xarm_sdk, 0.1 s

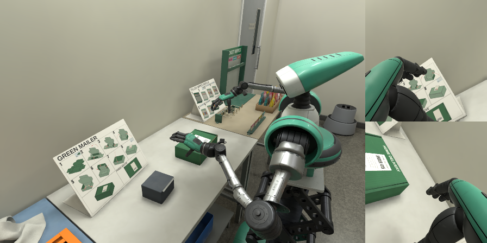R 496 -292 203, 17 11 -98, 80 57 20, 96, tips 15 -12 123, 21 104 125, 4 106 125, -12 107 122, -28 104 102. L 517 218 191, 78 -4 -63, -63 0 -78, 96, tips 15 12 123, 21 -101 126, 4 -106 125, -13 -107 122, -28 -104 102. Base. Camera 54 990 758, 46 -78 -43, -86 -50 -1
right.set_servo_cartesian([496.4, -292.5, 202.5, 168.3, 0.7, 125.4])
right.set_gripper_position(850)
right.move_thumb(15.0, -12.1, 122.9)
right.move_index(20.7, 104.3, 124.7)
right.move_middle(3.7, 106.4, 125.1)
right.move_ring(-12.4, 106.9, 121.7)
right.move_little(-27.9, 104.3, 102.3)
left.set_servo_cartesian([516.8, 217.7, 191.3, -128.9, -1.1, -91.7])
left.set_gripper_position(850)
left.move_thumb(14.8, 12.1, 123.0)
left.move_index(21.3, -101.3, 125.6)
left.move_middle(3.7, -106.0, 124.9)
left.move_ring(-12.7, -106.6, 121.6)
left.move_little(-28.3, -104.0, 102.4)
base.move(0.0, 0.0, 0.0)

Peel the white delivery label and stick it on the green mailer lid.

right.set_servo_cartesian([491.7, -294.1, 204.2, 168.3, 0.7, 124.6])
right.move_thumb(14.9, -11.8, 123.7)
right.move_index(20.7, 106.0, 124.4)
right.move_middle(3.8, 106.1, 125.8)
right.move_ring(-12.4, 107.1, 121.6)
right.move_little(-27.9, 104.0, 102.0)
left.set_servo_cartesian([512.6, 219.3, 194.9, -129.5, -0.7, -91.7])
left.move_thumb(15.0, 12.2, 122.9)
left.move_index(21.5, -105.4, 123.9)
left.move_middle(3.8, -106.1, 124.8)
left.move_ring(-12.9, -106.4, 121.7)
left.move_little(-28.4, -104.3, 102.3)
base.move(0.0, -0.1, 0.0)
